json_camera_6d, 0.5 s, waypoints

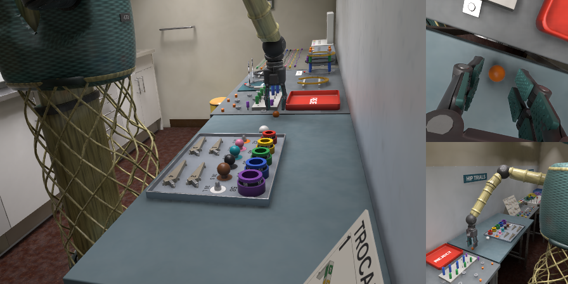R 251 -149 1401, 9 93 35, 96 1 -28, 48. Base. Camera 431, -9 -93 -35
{"arm": {"position": [0.251, -0.149, 1.401], "rotation": [0.265, -0.361, 0.894, 0.960, 0.012, -0.280], "gripper": 0.048}, "base": [0.000, 0.000, 0.000]}

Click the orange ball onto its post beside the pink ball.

{"arm": {"position": [0.254, -0.123, 1.410], "rotation": [0.266, -0.363, 0.893, 0.959, 0.011, -0.282], "gripper": 0.048}, "base": [0.000, 0.000, 0.000]}
